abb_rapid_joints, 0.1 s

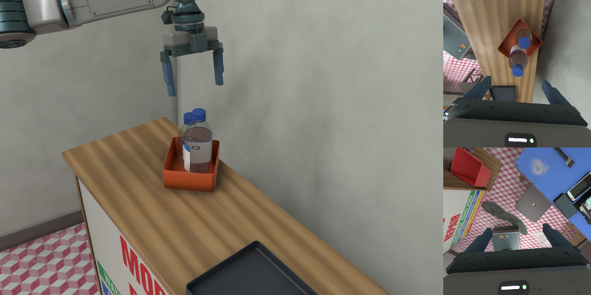R joints 48 0 68 0 -115 0, 725 -239 219, 0 0 -100, 0 -100 0, 110. L joints 23 66 67 72 -96 116, 521 723 267, 18 -18 -97, 71 71 0, 110. Torso joints 916. Camera 741 -41 667, -16 80 -58, 97 23 5
T_ROB_R: MoveAbsJ [48.0,0.1,67.7,0.0,-115.5,0.0], vmax, fine, tool0;
T_ROB_R: g_MoveTo 110.0;
T_ROB_L: MoveAbsJ [23.5,65.5,67.0,72.5,-96.1,115.8], vmax, fine, tool0;
T_ROB_L: g_MoveTo 110.0;
Set_torso [916.1];

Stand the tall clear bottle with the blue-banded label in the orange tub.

T_ROB_R: MoveAbsJ [48.0,0.0,67.6,0.0,-115.4,0.0], vmax, fine, tool0;
T_ROB_L: MoveAbsJ [25.1,67.0,67.1,73.6,-98.4,115.9], vmax, fine, tool0;
